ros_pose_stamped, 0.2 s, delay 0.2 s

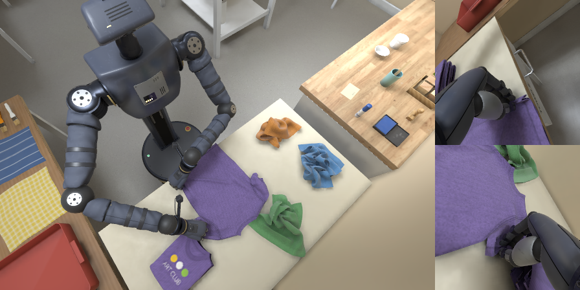R 625 -176 816, 1 1 -100, 75 66 1, 2, tips 15 37 125, 21 53 126, 4 54 125, -13 52 122, -28 62 109. L 392 -132 816, 0 0 -100, -7 100 0, 0, tips 14 -39 125, 21 -53 126, 3 -51 127, -13 -50 122, -27 -50 110. Base. Camera 684 -140 1839, -29 26 -92, 63 78 2
right_pose: {position: {x: 0.6253, y: -0.1762, z: 0.8161}, orientation: {x: 0.410, y: 0.912, z: 0.004, w: 0.002}}
right_gripper: {position: 0.0016}
right_thumb: {thumb_x: 0.0149, thumb_y: 0.0370, thumb_z: 0.1249}
right_index: {index_x: 0.0215, index_y: 0.0532, index_z: 0.1260}
right_middle: {middle_x: 0.0039, middle_y: 0.0540, middle_z: 0.1251}
right_ring: {ring_x: -0.0125, ring_y: 0.0523, ring_z: 0.1223}
right_little: {little_x: -0.0277, little_y: 0.0623, little_z: 0.1091}
left_pose: {position: {x: 0.3921, y: -0.1316, z: 0.8162}, orientation: {x: -0.034, y: 0.999, z: 0.000, w: 0.000}}
left_gripper: {position: 0.0000}
left_thumb: {thumb_x: 0.0143, thumb_y: -0.0386, thumb_z: 0.1252}
left_index: {index_x: 0.0213, index_y: -0.0534, index_z: 0.1261}
left_middle: {middle_x: 0.0035, middle_y: -0.0509, middle_z: 0.1266}
left_ring: {ring_x: -0.0128, ring_y: -0.0497, ring_z: 0.1218}
left_little: {little_x: -0.0275, little_y: -0.0497, little_z: 0.1097}
base: {forward: 0.0000, left: 0.0000, turn_left: 0.000}

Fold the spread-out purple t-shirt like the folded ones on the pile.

right_pose: {position: {x: 0.6242, y: -0.1776, z: 0.8119}, orientation: {x: 0.410, y: 0.912, z: 0.000, w: -0.001}}
right_gripper: {position: 0.0000}
right_thumb: {thumb_x: 0.0149, thumb_y: 0.0411, thumb_z: 0.1245}
right_index: {index_x: 0.0206, index_y: 0.0493, index_z: 0.1251}
right_middle: {middle_x: 0.0038, middle_y: 0.0473, middle_z: 0.1255}
right_ring: {ring_x: -0.0126, ring_y: 0.0470, ring_z: 0.1217}
right_little: {little_x: -0.0279, little_y: 0.0624, little_z: 0.1091}
left_pose: {position: {x: 0.3924, y: -0.1315, z: 0.8127}, orientation: {x: -0.034, y: 0.999, z: 0.001, w: -0.001}}
left_thumb: {thumb_x: 0.0184, thumb_y: -0.0693, thumb_z: 0.1116}
left_index: {index_x: 0.0198, index_y: -0.0361, index_z: 0.1191}
left_middle: {middle_x: 0.0050, middle_y: -0.0400, middle_z: 0.1209}
left_ring: {ring_x: -0.0128, ring_y: -0.0478, ring_z: 0.1217}
left_little: {little_x: -0.0270, little_y: -0.0490, little_z: 0.1096}
